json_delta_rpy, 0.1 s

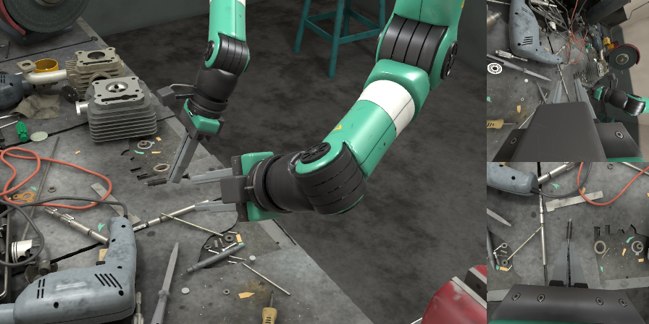R 182 -151 45, 39 -16 -91, -40 -92 -1, 2. L 299 59 193, 2 -83 -56, -35 -53 77, 26. Base. Camera 714 539 721, -57 -56 -60, -70 71 1

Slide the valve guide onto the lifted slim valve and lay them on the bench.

{"right": {"position": {"x": 0.0, "y": -0.8, "z": -6.0}, "rotation": {"roll": 0.6, "pitch": 0.8, "yaw": 0.0}, "grip": 0.00}}
